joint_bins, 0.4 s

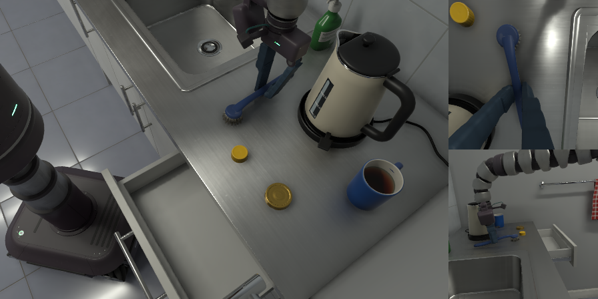R joints -20 33 -1 -2 -3 32 -31, 683 248 23, -7 -9 -99, -81 59 1, 20. Torso joints 301. Camera 677 -307 648, -8 49 -87, 98 19 2

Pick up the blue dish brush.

132 121 126 137 129 123 121 0 128
